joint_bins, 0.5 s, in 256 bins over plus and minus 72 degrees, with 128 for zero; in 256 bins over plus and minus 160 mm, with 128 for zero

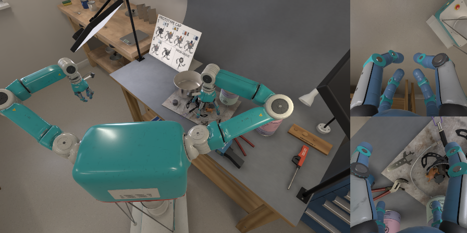R joints 94 102 -60 136 122 -95 97, 286 -331 1011, 0 1 -100, 79 -61 -1, 126, tips 0 -73 123, 73 0 123, 0 73 123, -73 0 123. L joints 110 84 -89 111 -67 89 -42, 418 329 996, 0 0 -100, 0 -100 0, 25, tips 0 19 123, 19 0 123, 0 -19 123, -19 0 123. Torso joints 341. Base. Camera -327 -187 1737, 61 2 -79, -3 -100 -5

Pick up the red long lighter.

128 128 128 128 128 128 128 255 128 128 128 128 128 128 128 128 128 128 128 128 128 129 128 129 128 128 128 52 128 128 128 128 128 128 128 128 128 128 128 128 128 133 132 115
